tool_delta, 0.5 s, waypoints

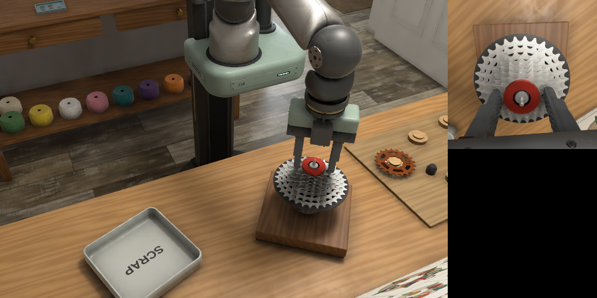R 163 559 595, 0 100 0, 98 0 -20, 50. Base. Camera 711, 0 66 75, 100 0 0

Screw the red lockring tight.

R500500500500500486482
